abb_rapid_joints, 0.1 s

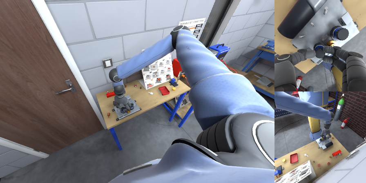R joints 95 33 -119 116 -65 -8 -56, 630 -147 72, 0 -1 -100, -70 -71 1, 20, tips 0 -24 158, 15 18 160, -15 18 161. Torso joints 811. Base. Camera 129 -42 808, 62 -30 -72, -44 -90 0
MoveAbsJ [94.9,33.4,-119.1,115.9,-65.1,-7.7,-55.6], vmax, fine, tool0;
g_MoveTo 19.6;
Set_thumb [0.0,-24.5,158.4];
Set_index [15.2,17.7,160.4];
Set_middle [-15.2,17.6,160.5];
Set_torso [811.3];
Set_base [0.0,0.0,0.0];

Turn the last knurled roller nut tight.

MoveAbsJ [92.8,34.5,-116.5,115.4,-66.6,-8.4,-31.8], vmax, fine, tool0;
g_MoveTo 5.0;
Set_thumb [0.0,-8.9,149.8];
Set_index [15.2,3.6,152.4];
Set_middle [-15.2,3.3,152.5];
Set_torso [813.8];
Set_base [0.1,-0.1,0.0];
